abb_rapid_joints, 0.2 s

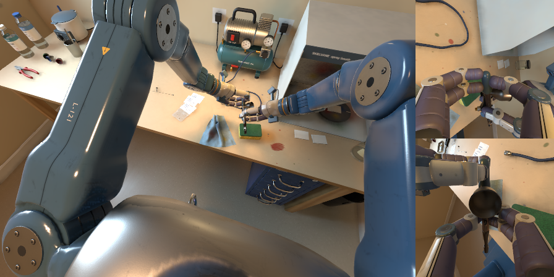R joints 121 -11 85 76 -56 13, 592 23 123, 3 76 -65, 47 -58 -66, 1, tips 0 -8 145, 12 10 146, -12 10 145. L joints 123 -3 91 93 -46 14, 651 40 137, 35 -72 -60, -15 -68 72, 7, tips 0 15 130, 12 -10 131, -12 -9 131. Torso joints 690. Camera 143 22 676, 48 16 -86, 32 -95 -1
T_ROB_R: MoveAbsJ [120.7,-10.6,85.3,76.1,-55.7,13.4], vmax, fine, tool0;
T_ROB_R: g_MoveTo 1.0;
T_ROB_R: Set_thumb [0.0,-8.2,144.9];
T_ROB_R: Set_index [11.5,10.1,145.7];
T_ROB_R: Set_middle [-11.5,9.7,145.4];
T_ROB_L: MoveAbsJ [123.1,-2.8,91.5,92.7,-46.0,13.5], vmax, fine, tool0;
T_ROB_L: g_MoveTo 6.7;
T_ROB_L: Set_thumb [0.0,14.5,129.7];
T_ROB_L: Set_index [11.5,-10.0,130.9];
T_ROB_L: Set_middle [-11.5,-8.6,130.8];
Set_torso [690.2];

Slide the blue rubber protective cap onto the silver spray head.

T_ROB_R: MoveAbsJ [120.8,-10.6,85.6,76.2,-55.7,13.2], vmax, fine, tool0;
T_ROB_R: g_MoveTo 0.0;
T_ROB_R: Set_thumb [0.0,23.1,124.4];
T_ROB_R: Set_index [11.5,-17.4,129.5];
T_ROB_R: Set_middle [-11.5,-16.2,131.2];
T_ROB_L: MoveAbsJ [123.3,-3.1,91.0,91.6,-46.0,12.2], vmax, fine, tool0;
T_ROB_L: g_MoveTo 0.0;
T_ROB_L: Set_thumb [0.0,1.4,122.0];
T_ROB_L: Set_index [11.5,1.9,123.3];
T_ROB_L: Set_middle [-11.5,2.7,123.4];
